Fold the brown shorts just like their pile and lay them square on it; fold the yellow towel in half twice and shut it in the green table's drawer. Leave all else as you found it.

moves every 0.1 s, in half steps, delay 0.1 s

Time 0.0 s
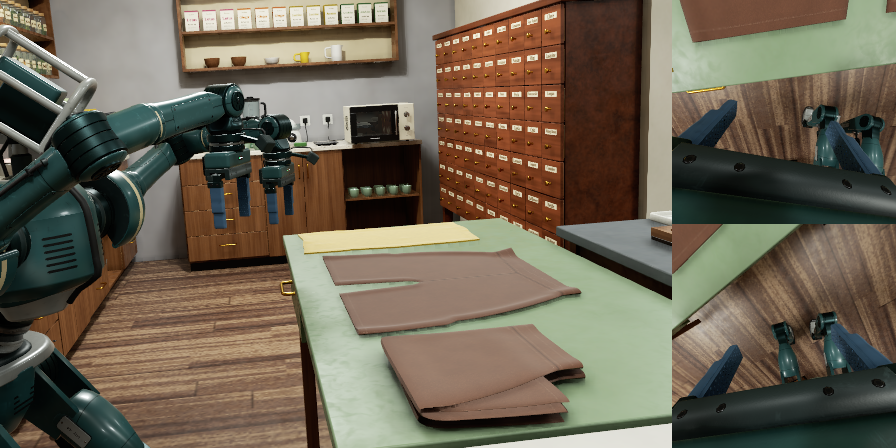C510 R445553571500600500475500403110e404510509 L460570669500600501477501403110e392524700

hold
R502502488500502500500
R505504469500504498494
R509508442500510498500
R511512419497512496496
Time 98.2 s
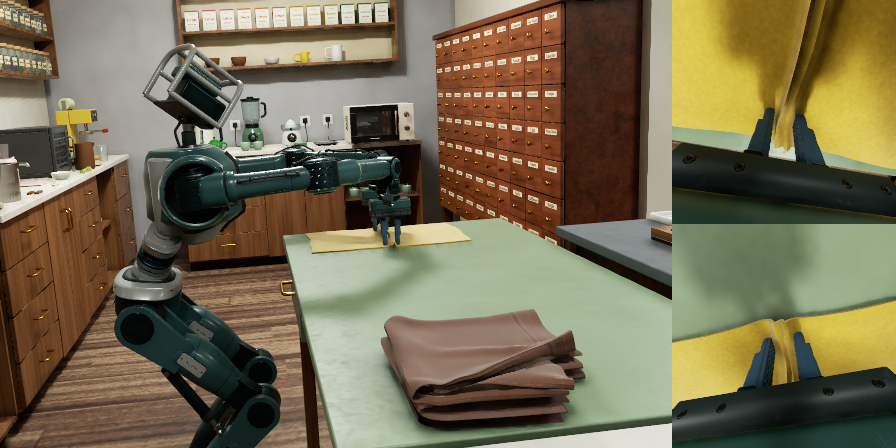C510 R529605737501600500401501489025e484545677 L526606792500600500401500489024e460550828

hold
hold
hold
R502508500500500500493 L500508500500500502493
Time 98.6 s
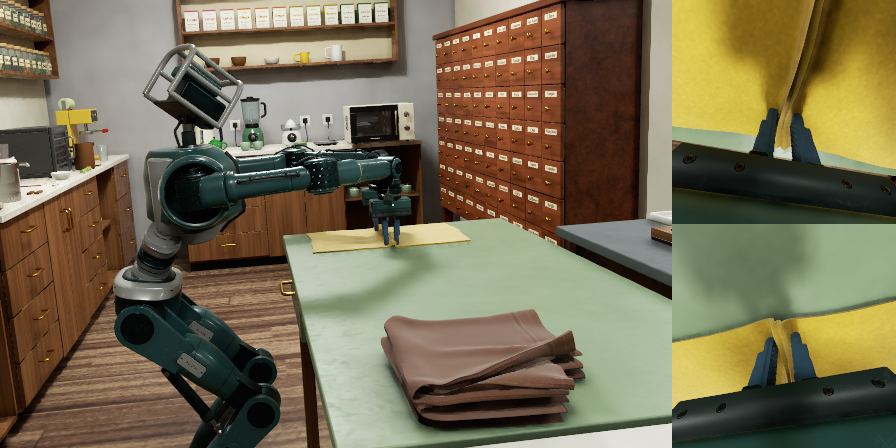C510 R529605737500600500401500489018e484545677 L526606792500600500401500489018e460550828

hold
L500508502500500500500
hold
R500508500498500500494 L502508500500500500494
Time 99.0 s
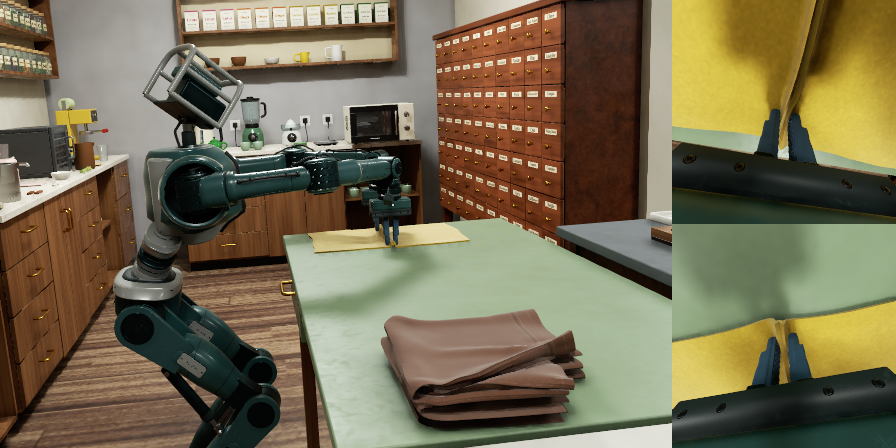C510 R529605737500600501401500489012e484545677 L526606792500600500401500489012e460550828

R500508500498500500494 L502508500500500500494
hold
hold
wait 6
R502494500500498500500 L500494502
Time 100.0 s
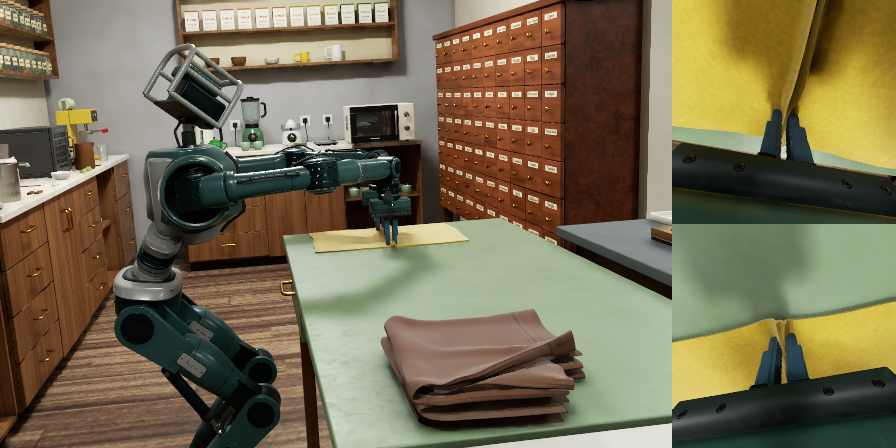C510 R529605737500600500401500489008e484545677 L526606792500600500401500489008e460550828

R502476500 L502478502
R502454500502500498500 L502454500500498498500
R502438500501500496500 L500438498501498496500
R502434498501498496500 L500434500501498494500
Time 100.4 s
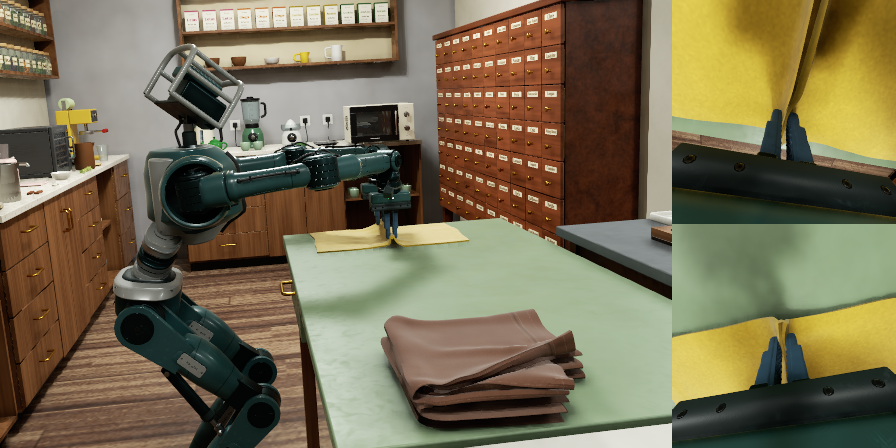C510 R530599737501600500401501488008e484543677 L526599792501600500401501488007e460548828

R502434498501498496500 L502434500
R502436498501498494500 L504434497501500496500
R504436497501498494500 L503436495501500494500e495464497
R507434495500500490500 L507434495502498488500
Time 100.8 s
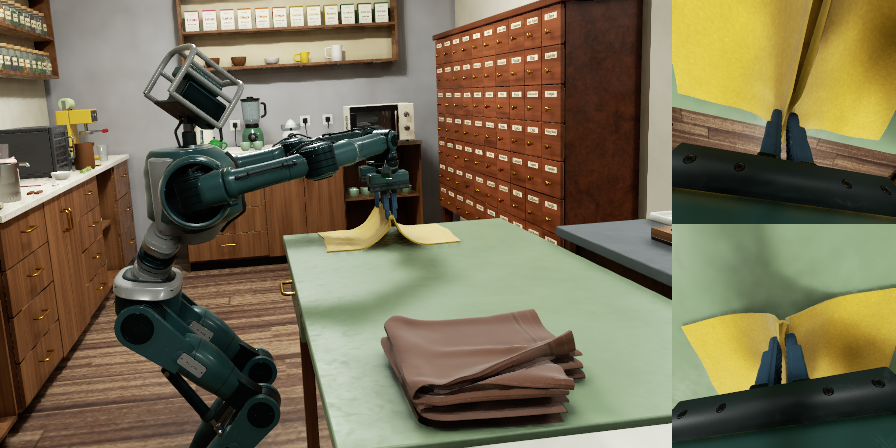C510 R530585737505600501401506487008e483536675 L527585791505600501401505488007e459542828

R513432490500500486500 L511434492502498486500
R518432485501500484500 L516432485501500484500
R521434482501500484500 L521434482501500484500
R523436482501500484500 L525436482503500483500
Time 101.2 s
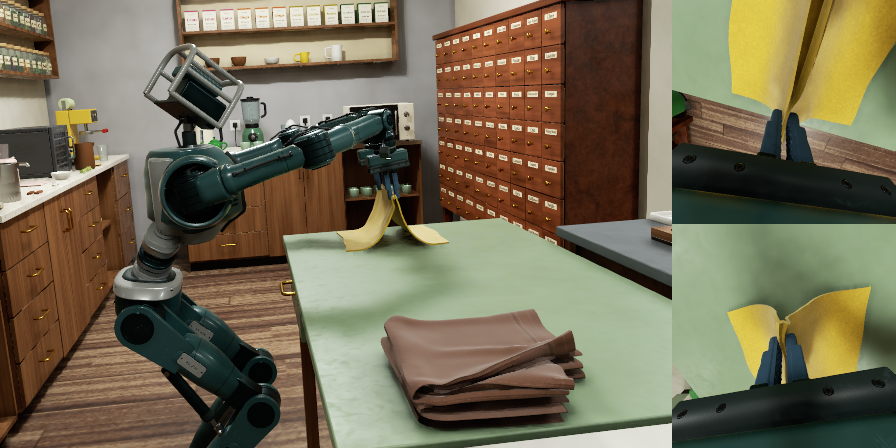C510 R533570734515599502402515487008e481529674 L529571789515599502402515487007e459534827

R528440483503500483500 L528442483503500483500
R530448485503500481500 L530448485503500481500
R532456487503500479500 L532456487501500480500
R537460488503500479500 L537460490503500479500e497478484
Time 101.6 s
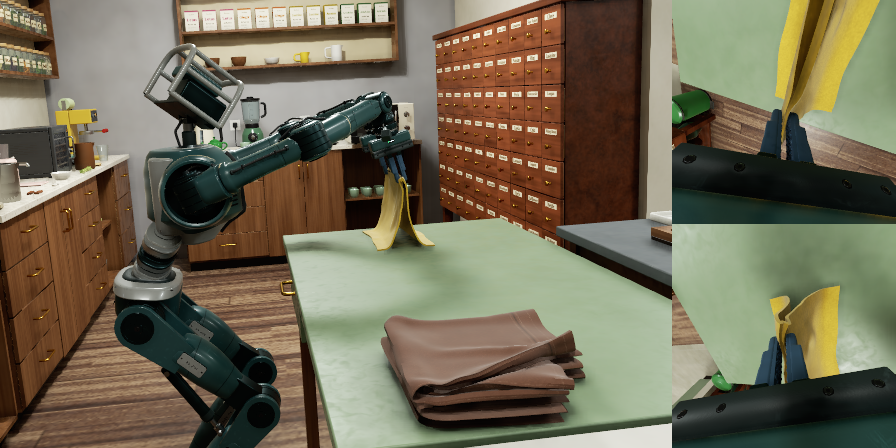C510 R539558731528596504405528487008e479524671 L535559786527596504405527488007e459529822

R541464489502500477500 L541462487502500477500
R547466488502500475500 L544466487502500477500
R551468488502500477500 L549470488502500475500
R555472487502500477500 L555472487502500475500
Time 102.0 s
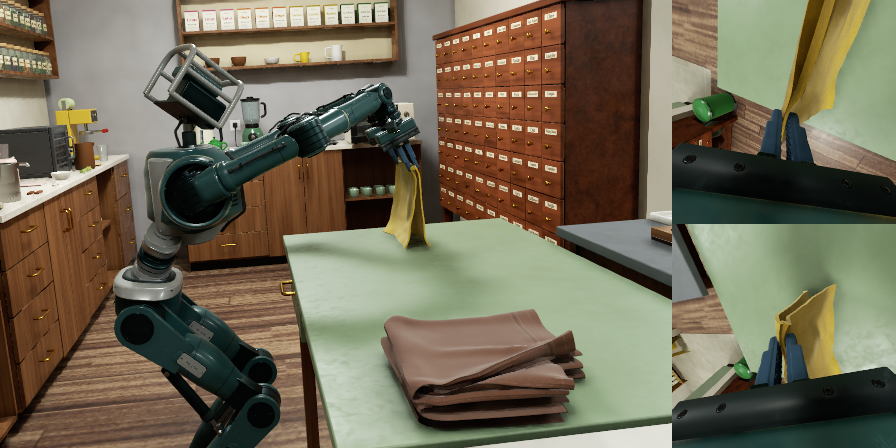C510 R548551729542590506410543488008e478521670 L544551783542591505410542488007e460525817

R553476487502500477500 L555476487502500477500
R545482491503500479500 L547482490503500481500
R535488492502500486500 L535490492502500486500
R520496497501500492500 L520496497
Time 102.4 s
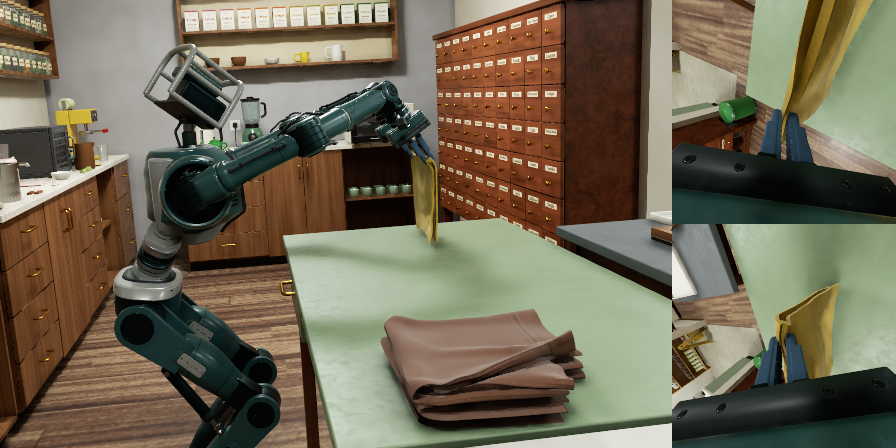C510 R558546726555583507417555489008e478521670 L555547781554584507417555489007e462525811

L506498499501500496500
L500498500
hold
hold
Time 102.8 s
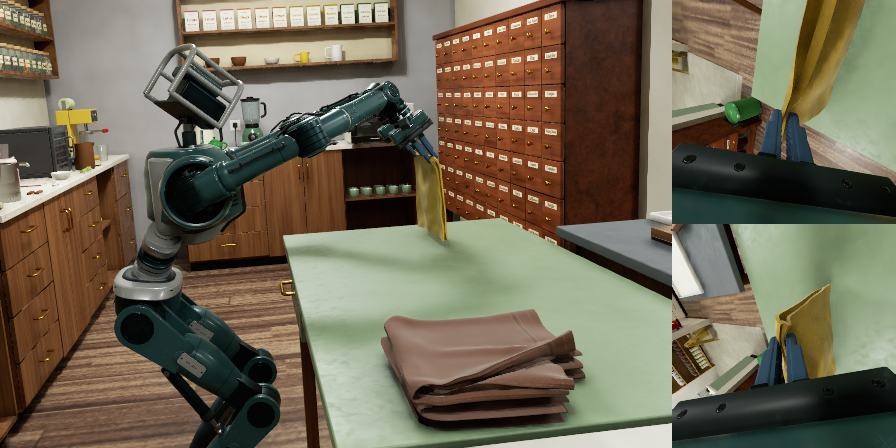C510 R560546726557582507419557489008e478521670 L556546781556582507418557490007e462525810

B500499500
B499496500
B497490500
B494485500
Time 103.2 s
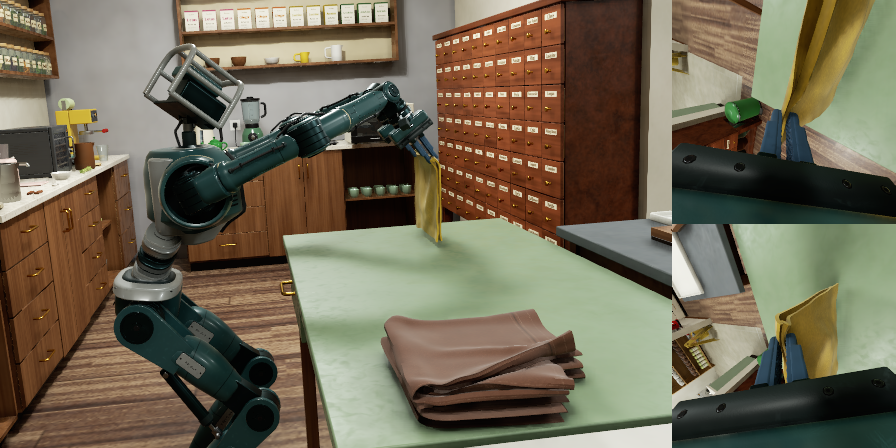C510 R560546725557582507419557489008e478521670 L556546780556582507418557490007e462525810

B493479500
B491475499
B490471499
B489468499
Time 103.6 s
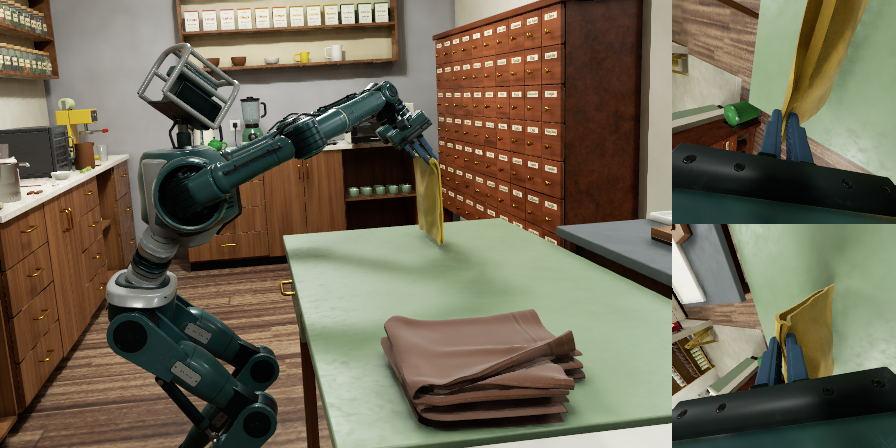C510 R558546715556582507419557489008e476521661 L554547770556582507418557490007e460525801

B489465500
B488464500
B487463499
B487463499
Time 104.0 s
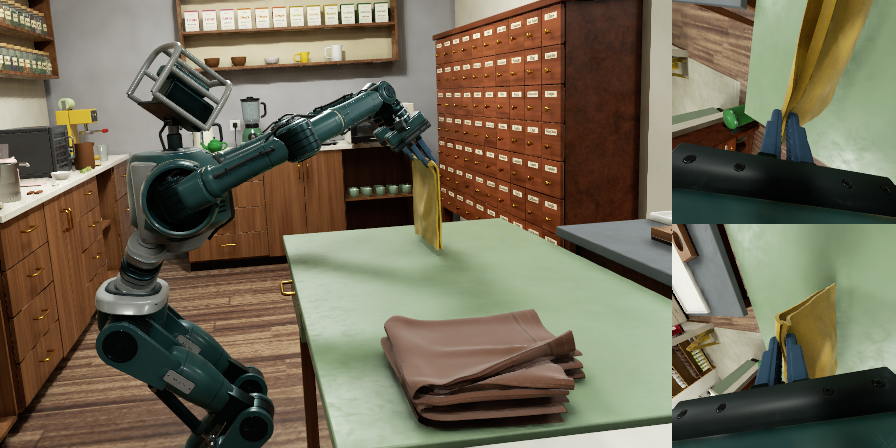C510 R555546700557582507419557489008e473521646 L551546755556582507418557490007e458525786

B487463499
B488465500
B489467499
B490470499
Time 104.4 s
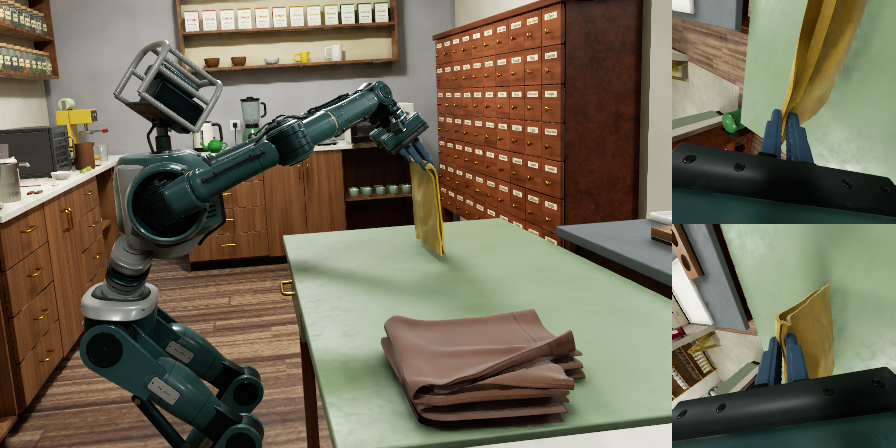C510 R551546683557582507419557489008e470521630 L548546738556582507418557490007e454525770

B491474499
B493479500
B495484500
B496489500
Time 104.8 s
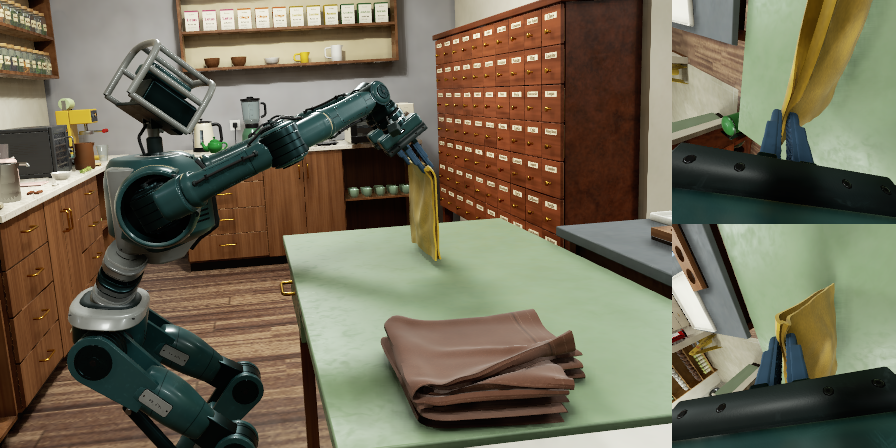C510 R549546672557582507419557490008e467521618 L546546727556582507418557490007e452525758

B498494500
hold
hold
hold
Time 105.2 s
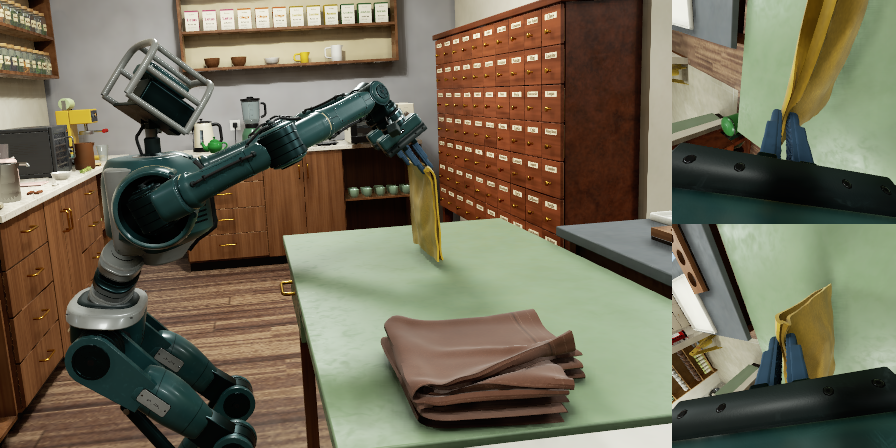C510 R549546670557582507419557489008e467521615 L545546725556582507418557490007e452525755

hold
hold
hold
hold
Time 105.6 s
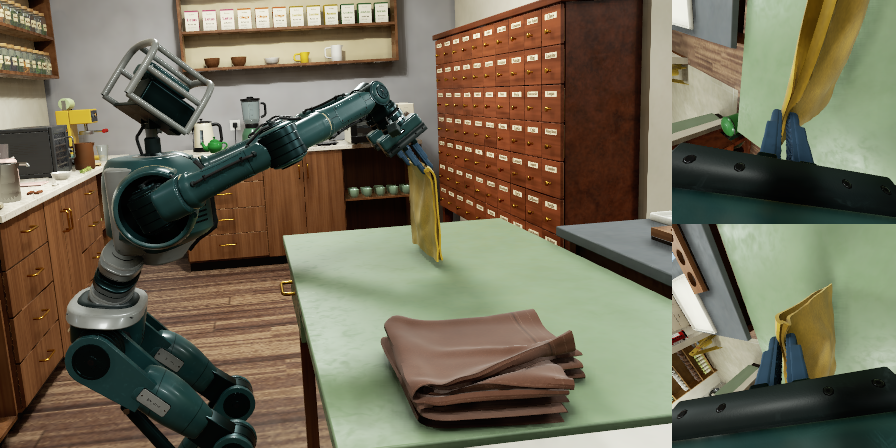C510 R549546670557582507419557489008e467521615 L545546725556582507418557490007e452525755

hold
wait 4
R496510501 L496510499
R490520500 L490520500
R481528497 L482528499500500498500
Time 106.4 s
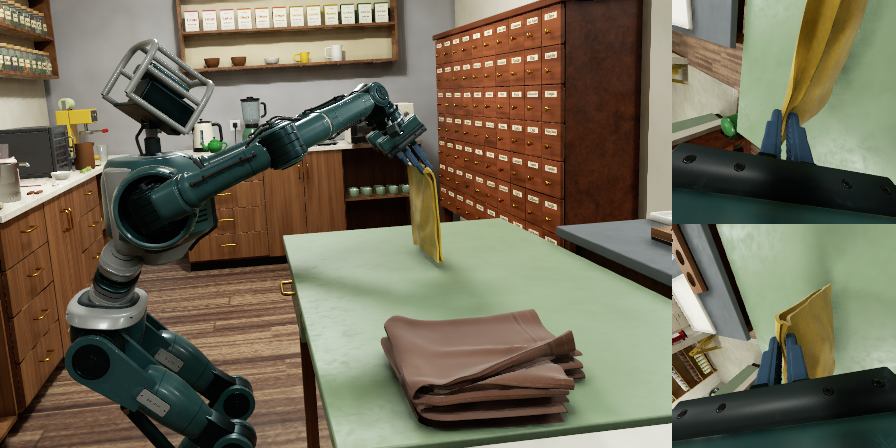C510 R548547670557582507419557490008e467521614 L545548725556582507418557490007e452525755

R471528497 L471528497
R463524496 L461526496
R457520495 L455524497
R452518493 L453520495
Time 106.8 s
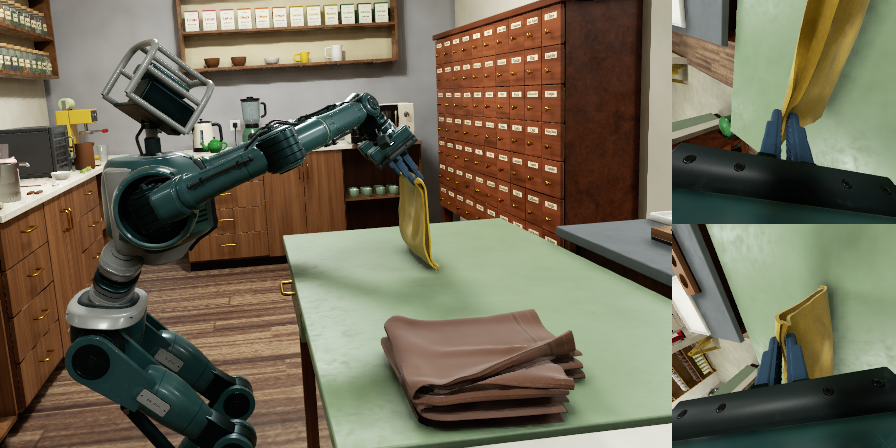C510 R542553669557582507419557489008e466523607 L538553724557582507419558490007e450528763

R450516494 L451516496
R452514493 L453512495
R454514493 L455514495e484496527
R459520495500502498500 L459520495
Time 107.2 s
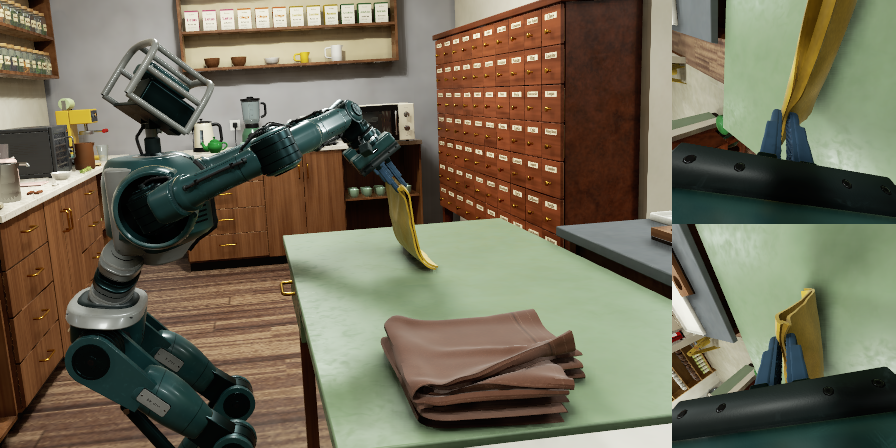C510 R533556668557582507419557489008e464523600 L529556723557582507419558490007e447529771

R463526496 L461526496502500498500
R467532495502500498500 L465532498
R467536495502500498500 L467536497501500496500
R469540495499500496500 L469538497
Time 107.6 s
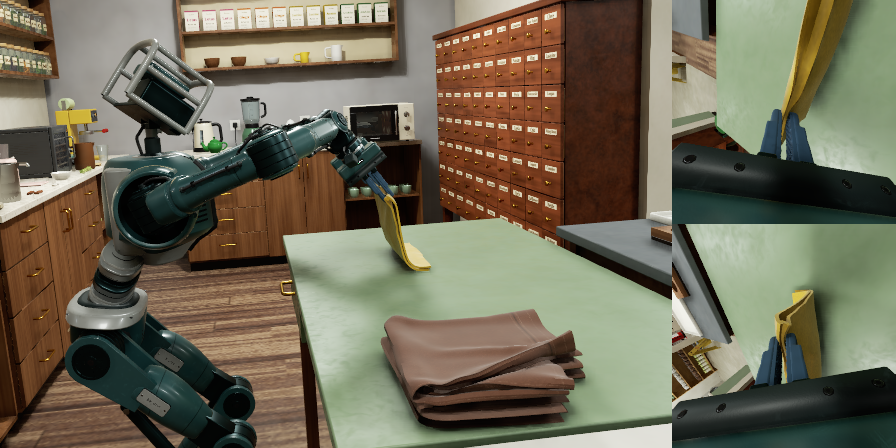C510 R524562667558581508420559490008e463524594 L520562722558581507420559490007e444530776

R469540497499500496500 L469540499499500496500
R469538497501500496500 L469538497499500496500
R467534495501500496500 L467536497501500496500
R467534495501500496500 L467534497501500496500
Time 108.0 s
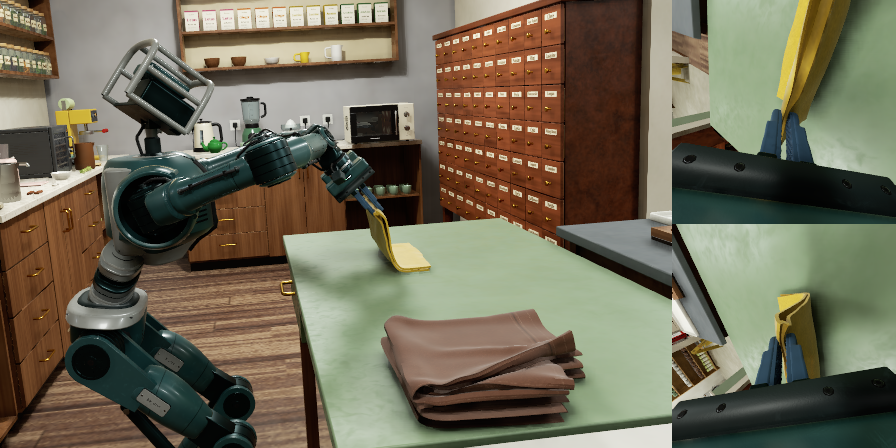C510 R517570666561579508422561491008e462527590 L513571721561579507421561490007e442534781

R467536497499500496500 L469536499501498494500
R469536497499500494500e496504488 L469536497
R469534497501500494500 L467536497501500496500
R467532495501500494500 L467534497501500494500
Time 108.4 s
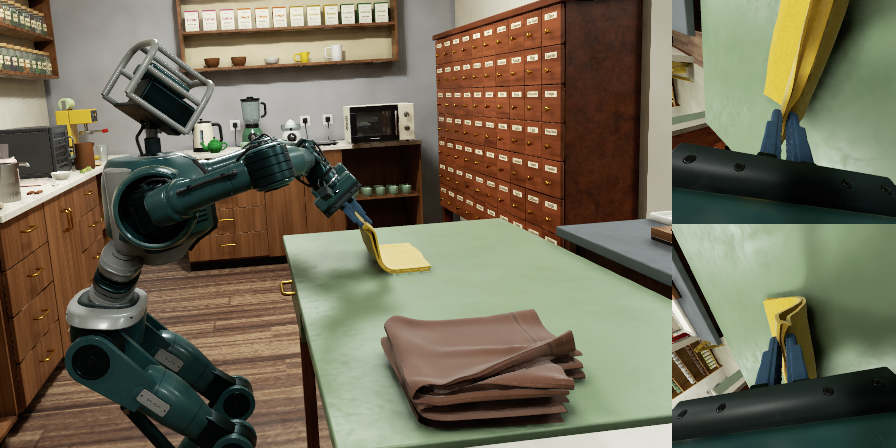C510 R510578666564577508424564490008e462529588 L507578720563577508424564490007e440537784

R467534495501500494500 L467534497501500494500
R467536495 L467534497501500494500e495506507
R467534497501500496500 L467534497501500494500e495510509
R465532498499502494500 L467532497501500494500e499514504
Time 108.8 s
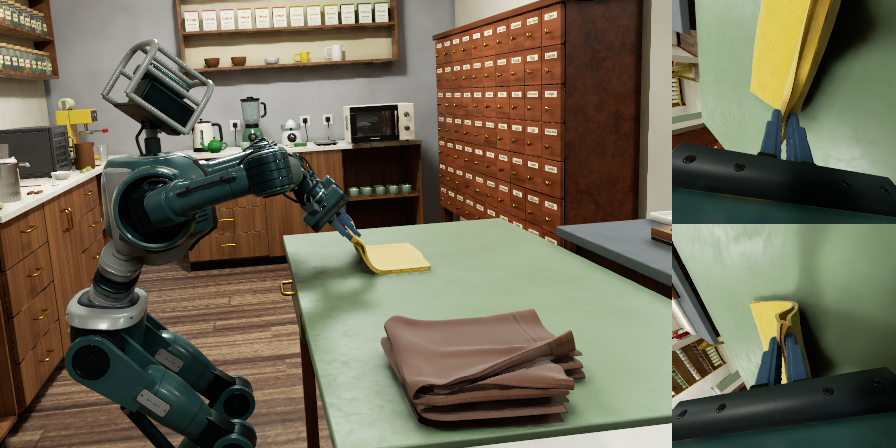C510 R503585665566574509426567491008e461532586 L499585719567574508427567491007e439540786

R465532496499502494500 L465534498501500496500
R465532496501500494500 L465532496501500494500
R465534496501500494500 L465532496501500494500
R465532496501500494500 L465530496501500494500
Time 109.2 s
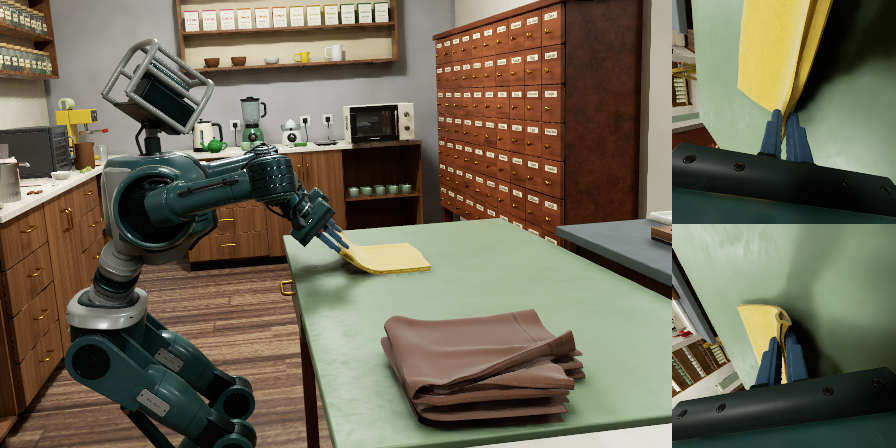C510 R496591664569572509429570491008e462535586 L493592719569572508429570492007e439543787

R465532496501500494500 L465532498501498494500
R463530496501500494500 L465530496499500494500
R465528496499500494500 L465528498501500494500
R471522497499500496500 L471524499
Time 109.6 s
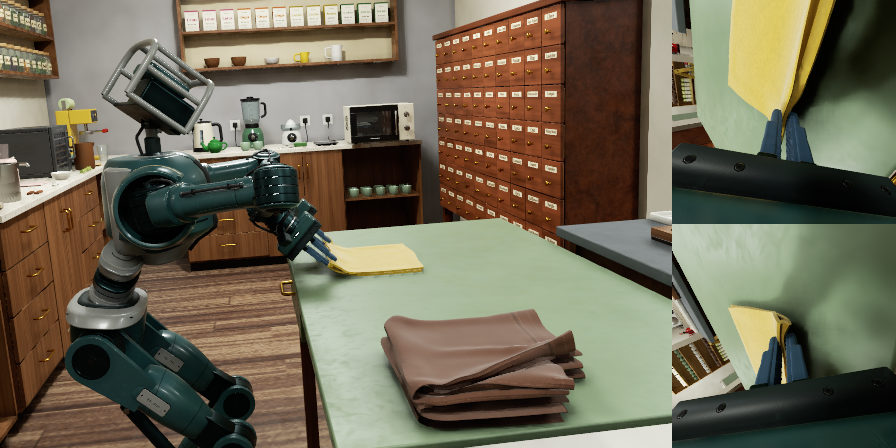C510 R488598663572568509432573492008e464540587 L484599717573568508432573492007e440548786

R477518498500500498500 L479518497
R488510498500500498500 L488508500500500498500
hold
hold
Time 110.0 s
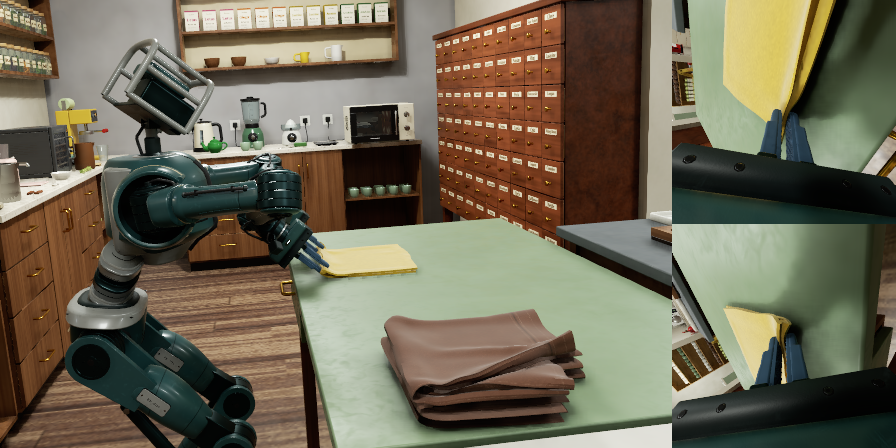C510 R484601663574567509434574492008e465543589 L480602717574567509434574492007e440551786

L502500500
hold
R502498500500500500508 L502498500500500500508
R506496501 L504496501
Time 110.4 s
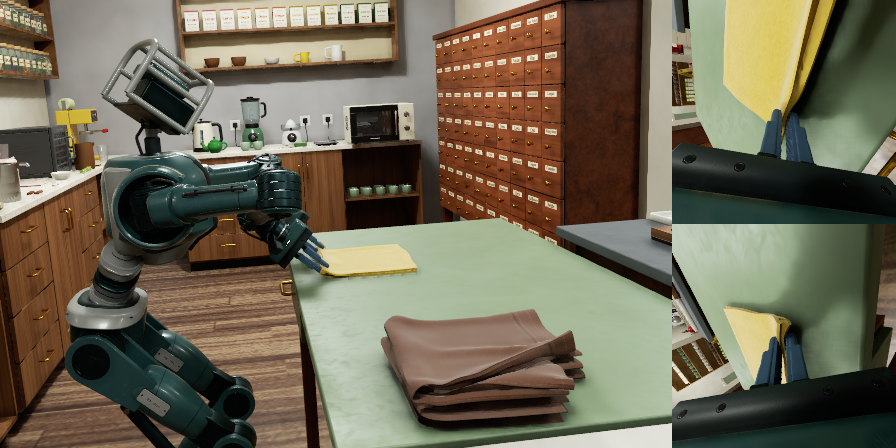C510 R484601663574567509433574492008e465543589 L481602717574567509434574492008e440551786

R506494501500500500522 L507494503500498500518
R506490501 L507492503500498502500
R502488502500500502522 L502490500501500504522
R498490500499500508500 L496490499499500508500
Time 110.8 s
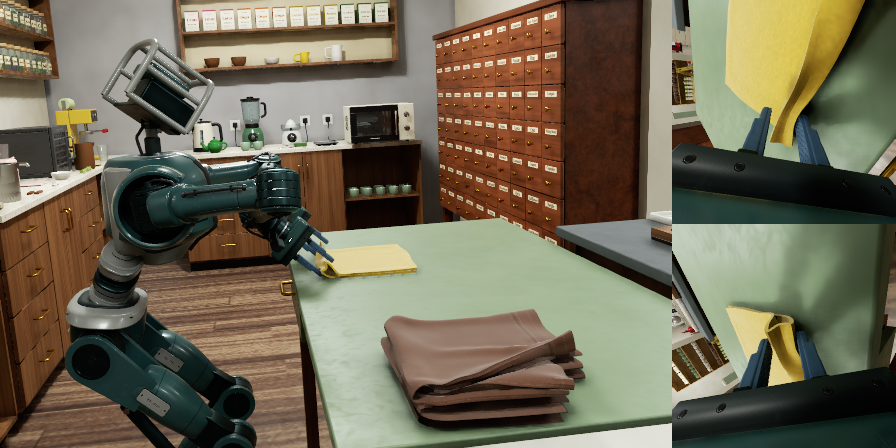C510 R485600663573567509433574492036e465542588 L482600717573568509433574491036e440550786

R490494500498500512509 L490494500500500512509
R484496499499500516500e495484493 L486496498499500516500
R481500497499500518503e493484495 L481498497497500519503
R481500497497500519500 L481500497497500521500e498482498
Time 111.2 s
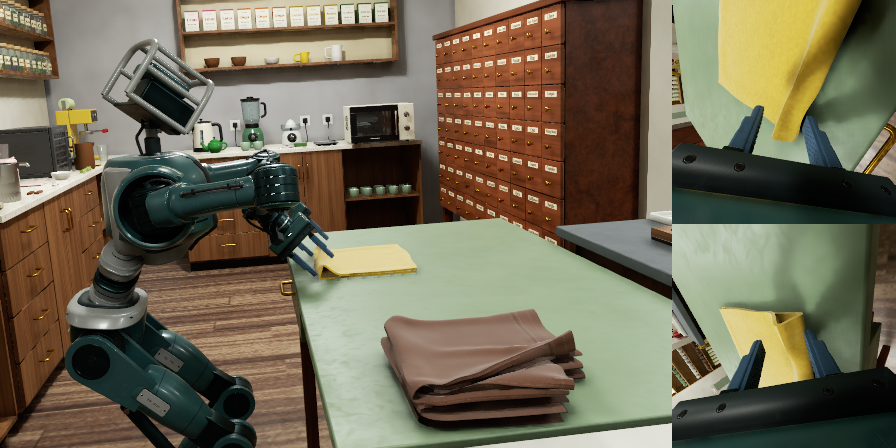C510 R483598663566574509426567491052e464539587 L479599717566575509426567491052e440548786

R483496497497500521500 L483498497499500520500e500482498
R488486498497500521500 L488488498499500520500
R492478499497500521500 L490478500497500521500
R494472499497500519500 L492470499497500519500
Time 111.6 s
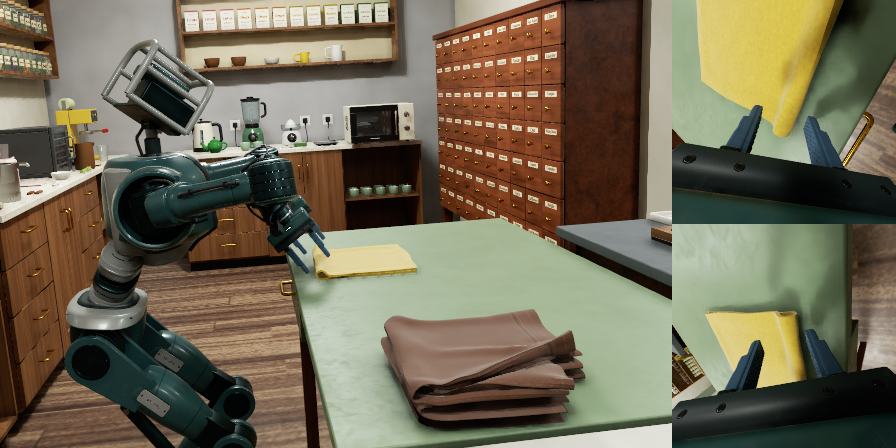C510 R479597662555583507417555490052e463536586 L476597716554584507417555490052e439545787

R494468499499500518500 L494468499499500518500
R496468499499500516500 L496468499499500516500
R500468500498500514500 L500468500498500514500
R502468500498500512500 L502468502498500512500
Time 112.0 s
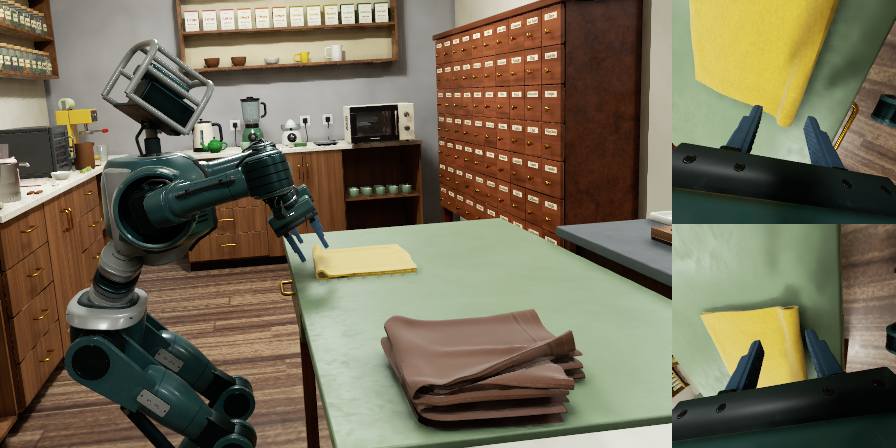C510 R478590662544590506411544489052e461533584 L475591716543590506411543489052e438541787

R504466501498500512500 L504466501498500512500
R506464501498500514500 L506466501498500514500
R508468501498500512500 L508468501500500512500
R508476501500500510500 L508474501500500510500
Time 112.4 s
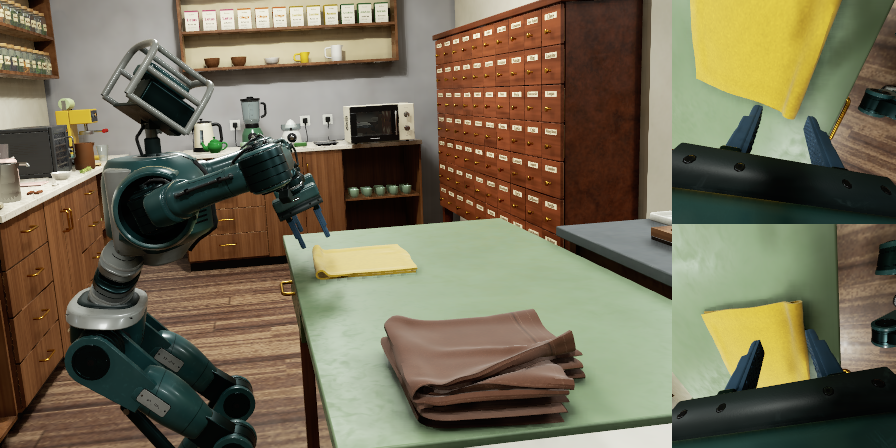C510 R479583662534594505407535489052e460530584 L476583717534594504407534488052e438538786

R504484501499500506500 L506484501
R502492502 L504492499
L500498500500500500500
L500500500
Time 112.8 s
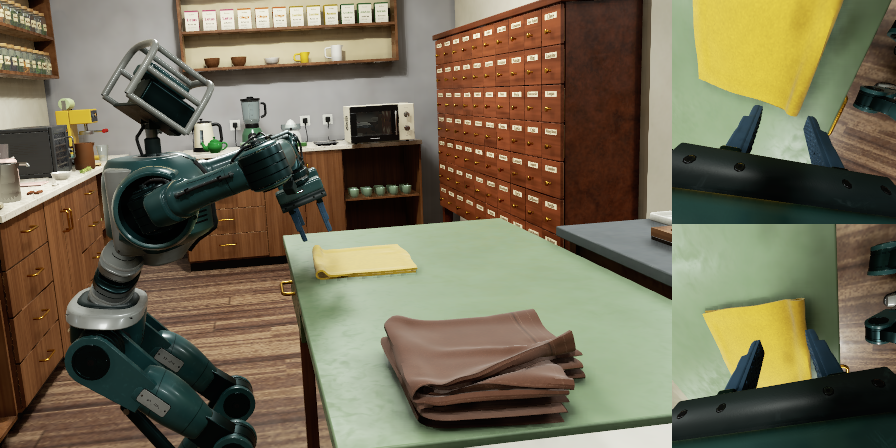C510 R480580662531595504406531488052e460529585 L477580716531595504406531488052e439536785

hold
hold
hold
L500502500
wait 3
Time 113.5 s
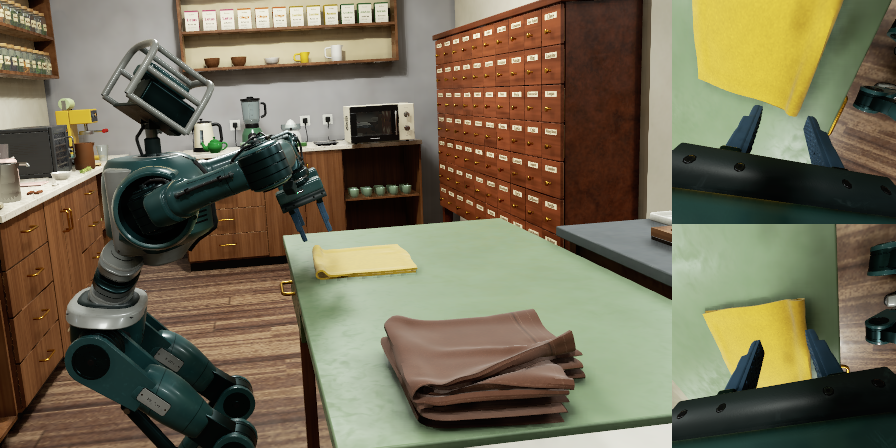C510 R480580662531595504406531489052e460529585 L477581716531595504406531488052e439536785

B500500501
B499497506
B498493513
L500500500 B498489520
B497486527
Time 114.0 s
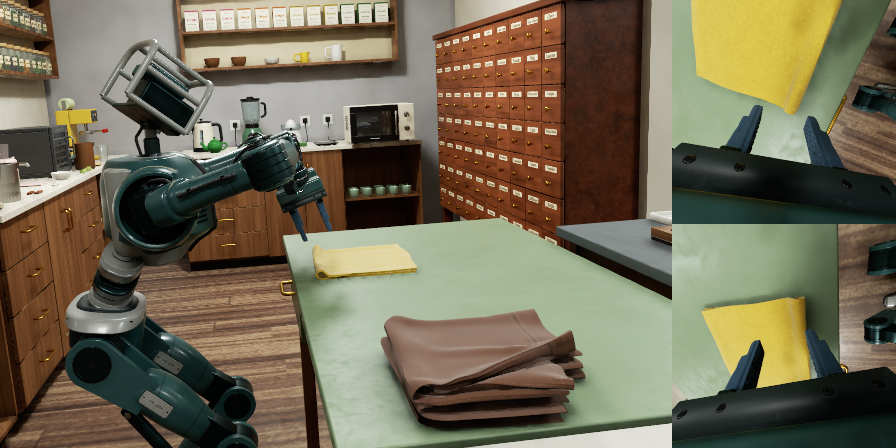C510 R480580663531595504406531487052e461529585 L476581717531595505406531486052e436536785

B496482534
B495479541
B495475547
B495473553
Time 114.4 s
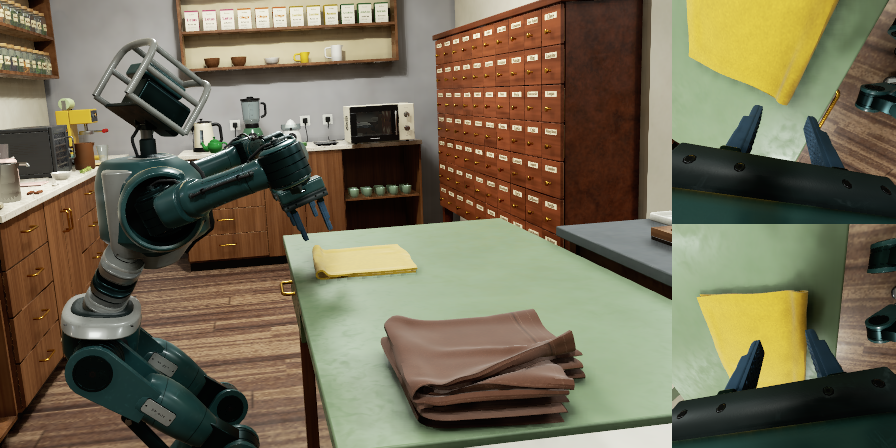C510 R481580666530595508408531476052e469529586 L471581720530595508408531476052e425536783

B495470558
B494467563
B493465567
B493463570
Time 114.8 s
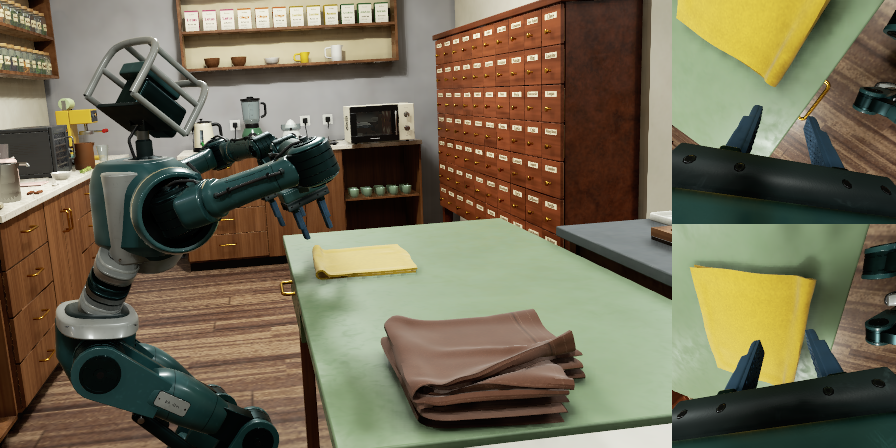C510 R481580671528595513414531461052e483529591 L461581722528595513414531460052e406536777

B493462573
B493461575
B493460576
B493459577
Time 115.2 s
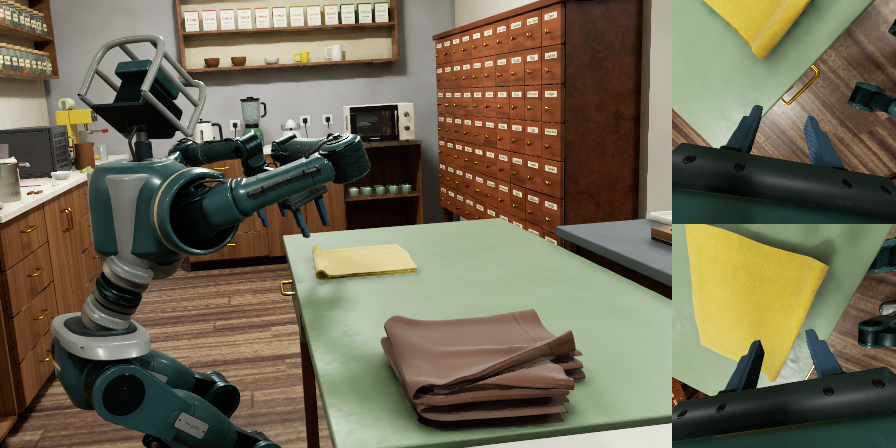C510 R479580678525595519424531443052e498529599 L449581723525595519424531442052e384536765

B493459578
B493460577
B494461575
B494462573
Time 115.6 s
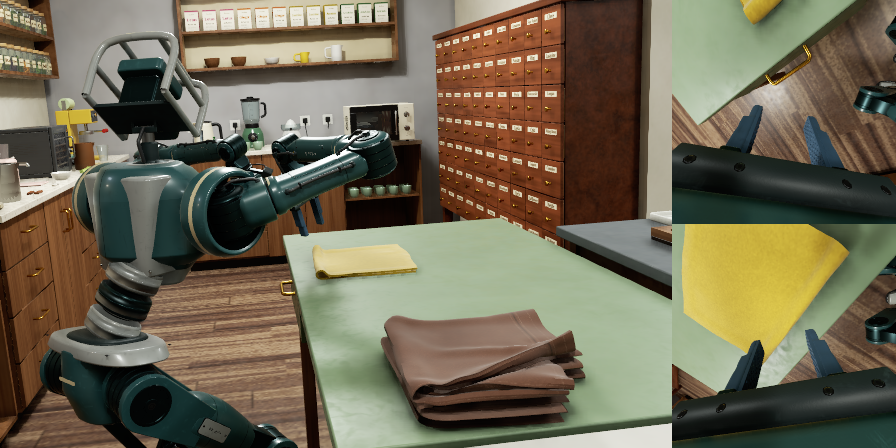C510 R476580683520595524439531427052e513529611 L437581721520595524439531427052e364536747

B494464570
B493465567
B493467563
B494470559
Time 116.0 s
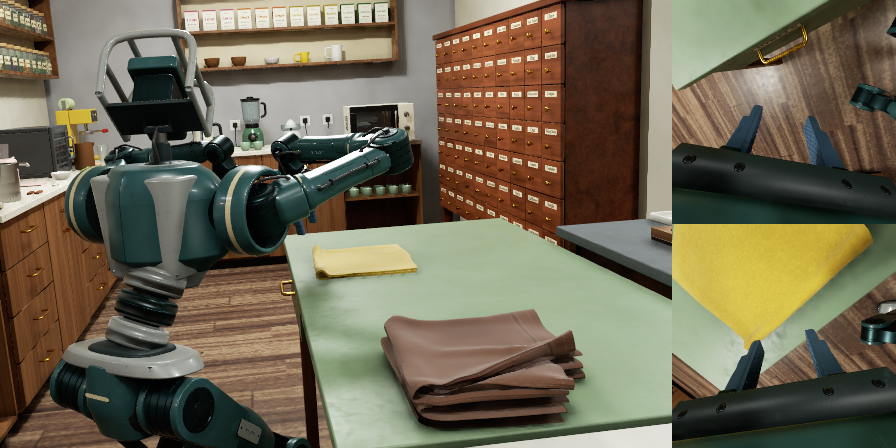C510 R473580688515595528455531416052e523529625 L427581717514595527456531416052e349536728

B495473553
B495475547
B495478541
B496482535
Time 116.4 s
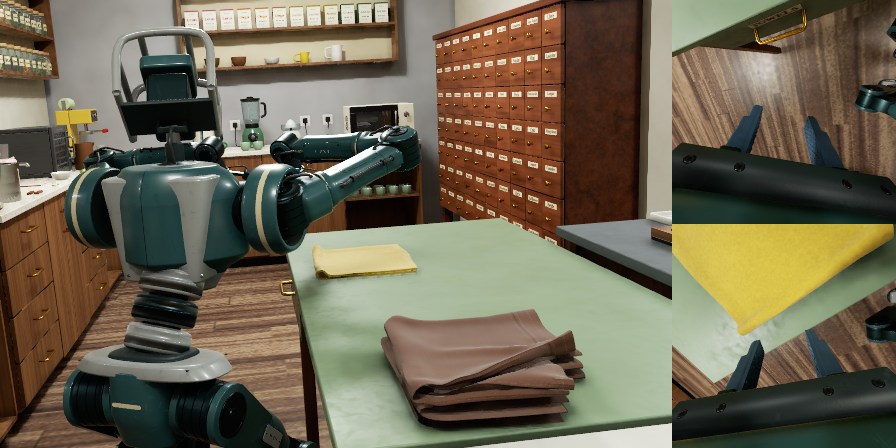C510 R469580691510595529468531410052e529529637 L419581713510595529469531410052e341536710

B497486528
B498489521
B498493514
hold
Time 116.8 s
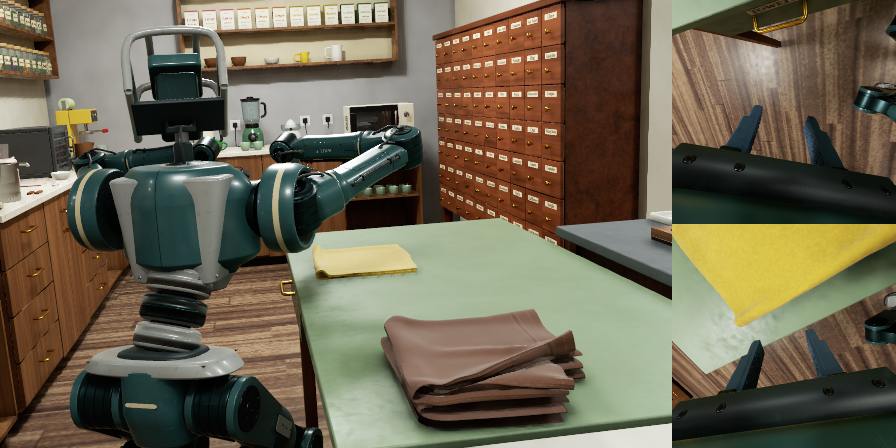C510 R468580693508595530475531408052e531529644 L416581710508595530476531408052e338536701

hold
hold
hold
hold
R506500501500498500500 L503504506501506496500
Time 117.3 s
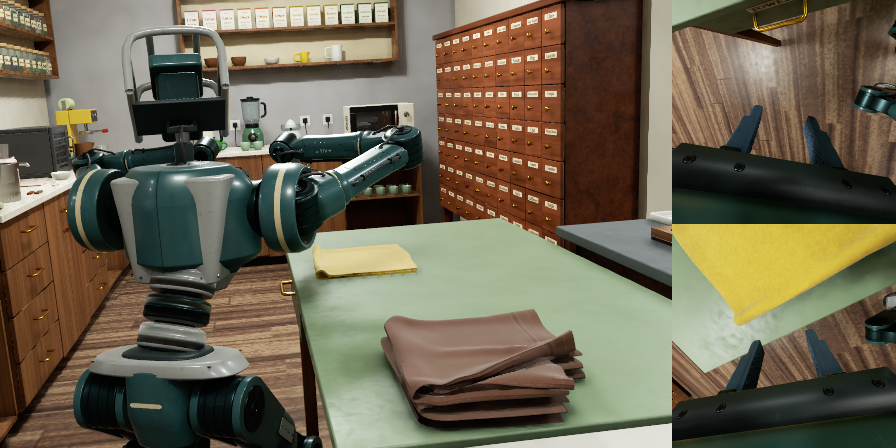C510 R467580693508595530476531408052e531529645 L416581710507595530476531408052e337536699

R512498502498496500500 L506508509503512491500
R520498501496496503500 L508514515502518488500
R527498502496494503500 L513520518503524483497
R531498503496492503500 L515522520505528479500
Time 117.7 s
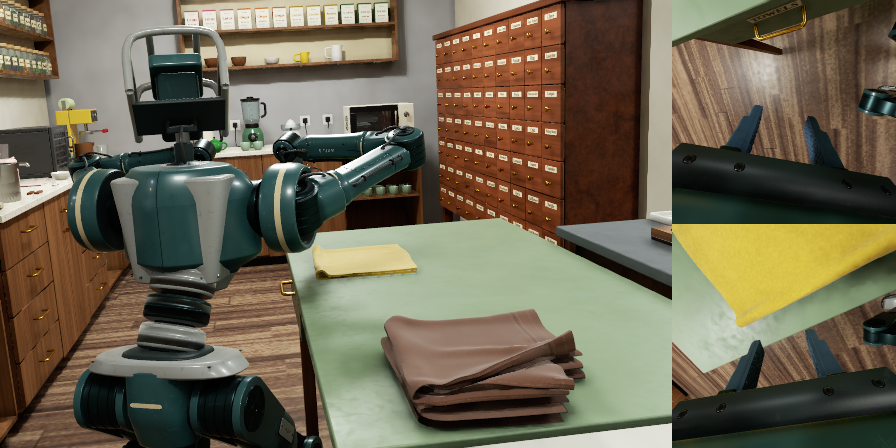C510 R469580693507595530477530407052e533530643 L417582711513594531472533410052e334539699

R531498503496492503500 L515522520505528479500
R533498503496492503500 L515524518505526479500
R533500503494494503500 L515526518505526481500
R533500503494494503500 L517526516505526481500
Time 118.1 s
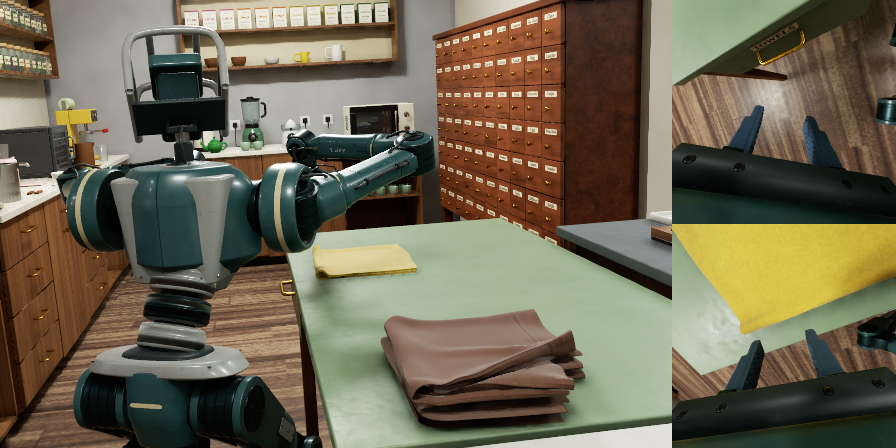C510 R476579693503596527482527405052e538532638 L420587716534589529459542419049e327546696

R533500503496492501500 L516526514503528479497
R537500502496492501500 L516526514503528479500
R535500502496492503503 L516528512505528479500
R537500502496494503500 L516528510505526481500
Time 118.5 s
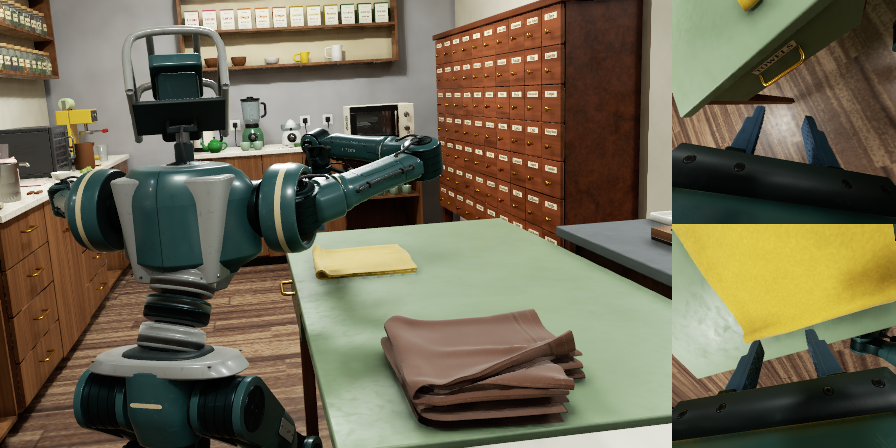C510 R484579694500597524487523404052e541535633 L423593719552583523450550429046e321554693

R537500504496494503500 L514530510505526481500
R537500502494492501500 L514530510511524480500
R537500502494492499500 L514532510515520479497e488524488
R537500502493492497500 L514532510519518481500
